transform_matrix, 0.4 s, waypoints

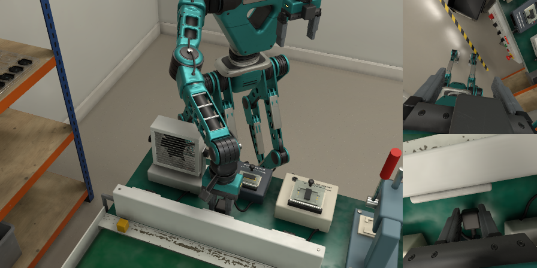R 606 -394 795, 2 -2 -100, -70 -72 0, 35. L 345 -37 1094, 0 0 -100, 0 -100 0, 94. Camera 1281 -762 1741, -68 31 -66, 41 91 1
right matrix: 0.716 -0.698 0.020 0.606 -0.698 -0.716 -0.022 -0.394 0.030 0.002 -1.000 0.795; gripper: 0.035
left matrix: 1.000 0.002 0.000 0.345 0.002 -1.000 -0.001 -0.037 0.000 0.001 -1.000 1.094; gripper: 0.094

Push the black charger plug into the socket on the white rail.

right matrix: 0.687 -0.705 0.178 0.605 -0.680 -0.709 -0.186 -0.391 0.258 0.007 -0.966 0.810; gripper: 0.024
